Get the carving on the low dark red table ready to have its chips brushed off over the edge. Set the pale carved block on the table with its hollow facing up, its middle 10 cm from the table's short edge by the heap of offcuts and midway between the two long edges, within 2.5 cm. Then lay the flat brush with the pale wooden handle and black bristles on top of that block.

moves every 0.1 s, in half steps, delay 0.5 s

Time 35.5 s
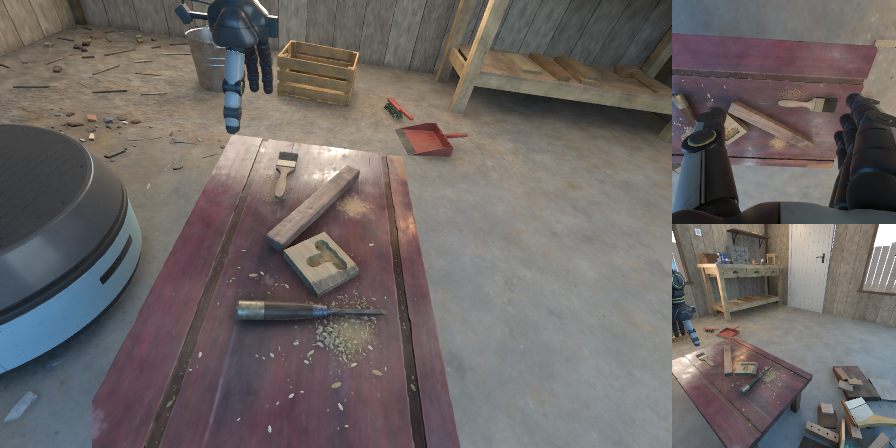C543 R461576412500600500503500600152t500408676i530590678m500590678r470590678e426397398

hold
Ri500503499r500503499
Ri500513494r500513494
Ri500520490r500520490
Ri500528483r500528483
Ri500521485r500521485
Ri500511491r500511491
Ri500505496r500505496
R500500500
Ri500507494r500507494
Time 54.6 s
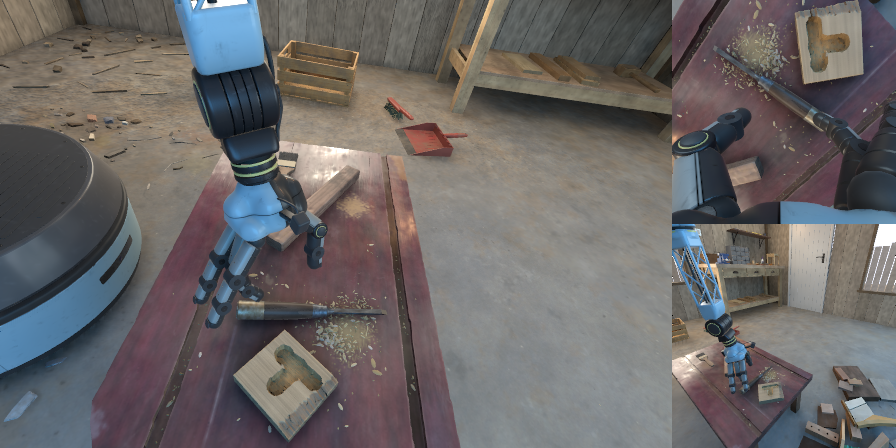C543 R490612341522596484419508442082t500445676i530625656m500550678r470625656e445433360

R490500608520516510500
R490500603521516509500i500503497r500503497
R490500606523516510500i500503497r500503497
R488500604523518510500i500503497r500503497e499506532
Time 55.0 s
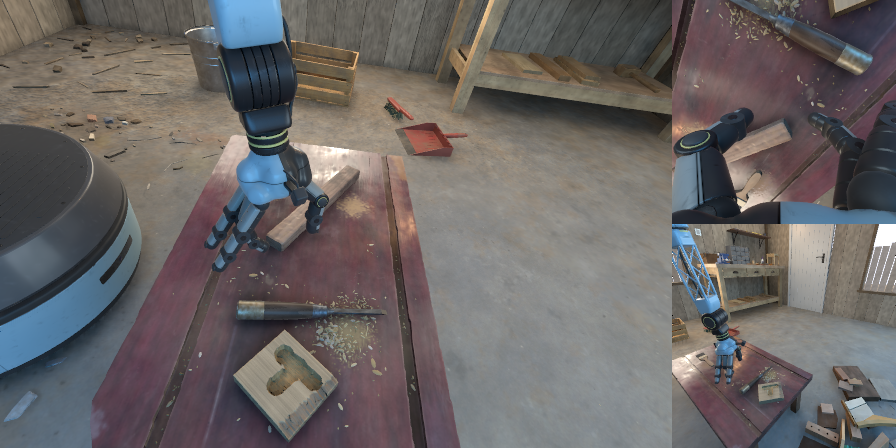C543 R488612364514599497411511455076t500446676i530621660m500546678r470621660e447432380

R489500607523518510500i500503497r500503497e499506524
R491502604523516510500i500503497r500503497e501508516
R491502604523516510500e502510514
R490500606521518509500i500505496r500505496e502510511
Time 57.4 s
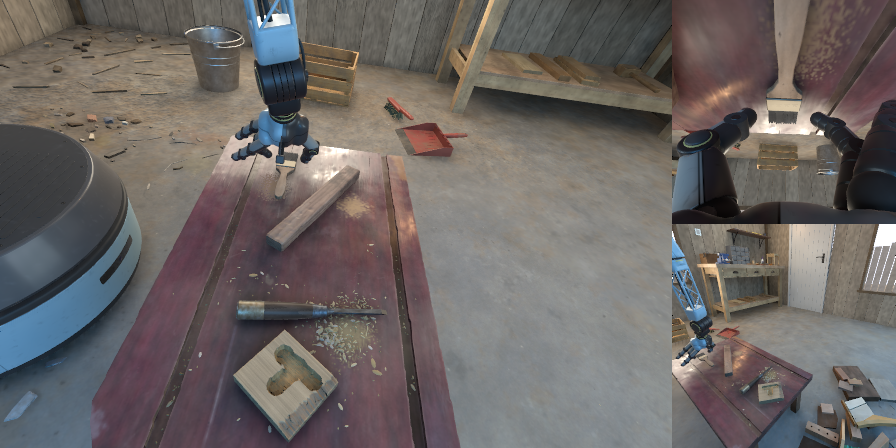C543 R480623441500589546400499502074t500450676i530623659m500547678r470624657e450450399

hold
hold
hold
Rt500501500i500502498m500499500
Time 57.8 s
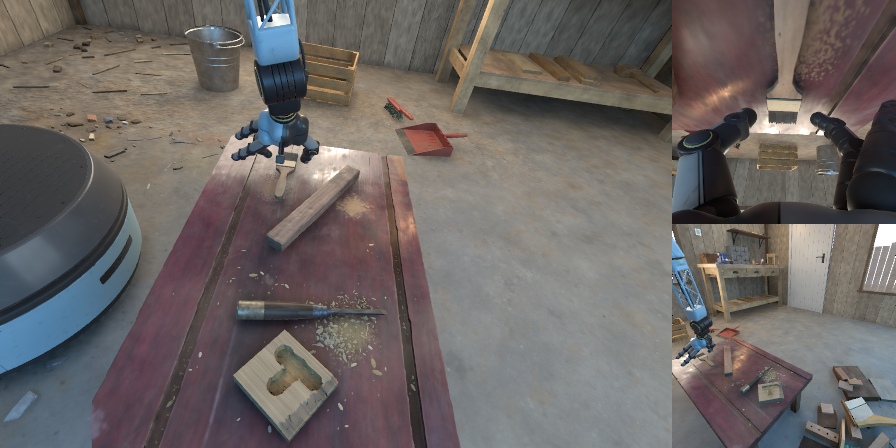C543 R479623441500589546400499502074t500450676i530623659m500547678r470624657e450450399

R500504500
R500508500502500501500t500507499i500500499m500490499r500497502
R500512500t500502500i500502498m500498500r500501500
R503512500t500505500i500502498m500493500r500500501
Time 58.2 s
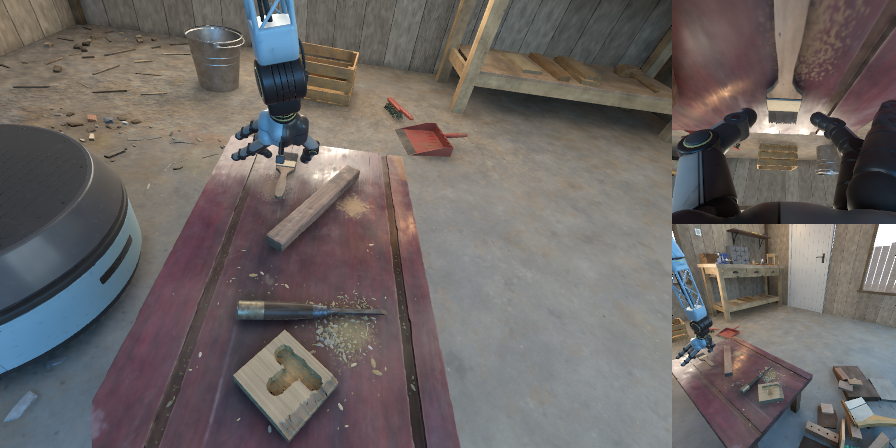C543 R480623441500589546400499502074t500450676i530623659m500547678r470624657e450450399

R503510500t500500501i500505496m500502501r500502499
R500510500
R498512499t500499500
R500512500500502500500
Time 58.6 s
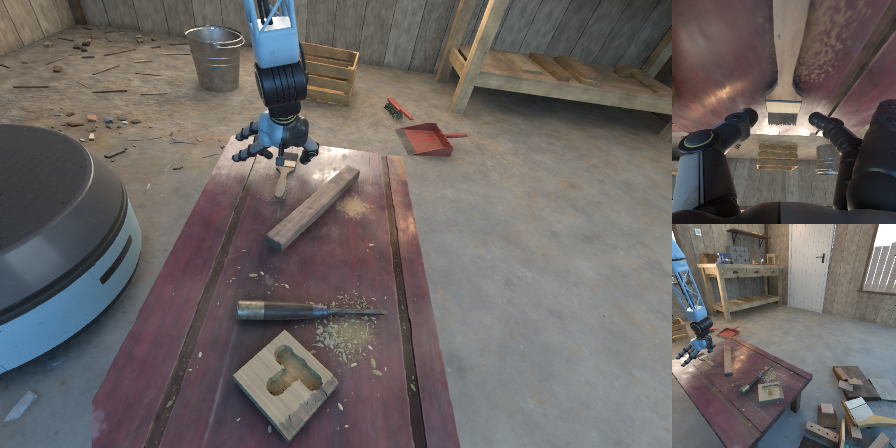C543 R479625441500588547400498502066t500453675i530621661m500543677r470623658e450451399

R500512500
R500510500
R500498500
R498498499
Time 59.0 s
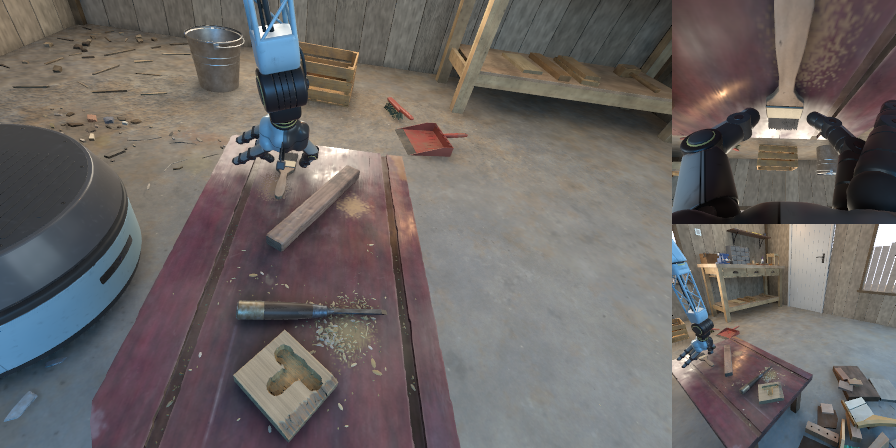C543 R480627441499588547400498502065t500454676i530624658m500543678r470625657e451454399

hold
hold
hold
hold
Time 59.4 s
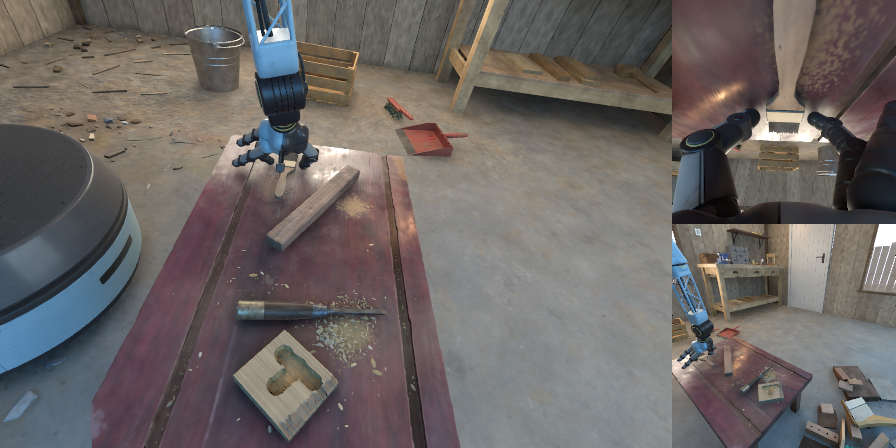C543 R480628441501588547400499503065t500455675i530625657m500543678r470624657e451455398

hold
hold
hold
hold
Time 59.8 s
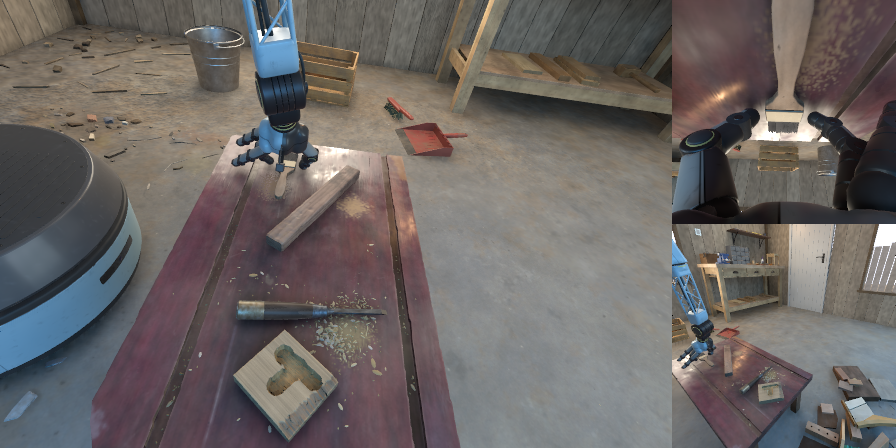C543 R480628441500588547400499503066t500454676i530625657m500544678r470624657e451455399

hold
hold
Rt500503500m500497500
Rt500506500m500494500
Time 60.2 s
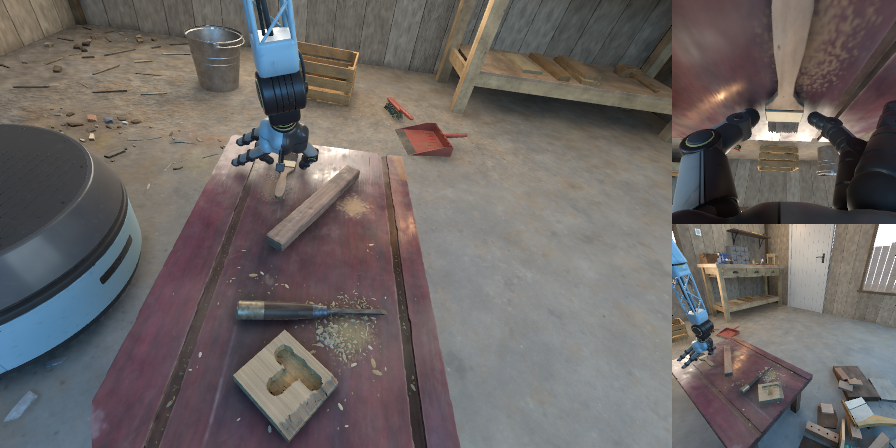C543 R480628441500588547400498503066t500454676i530625657m500544678r470624657e451455399

Rt500509500m500490500
Rt500511500m500489500
Rt500503500i500499501m500496499
Rt500507499i500497503m500490498r500497502
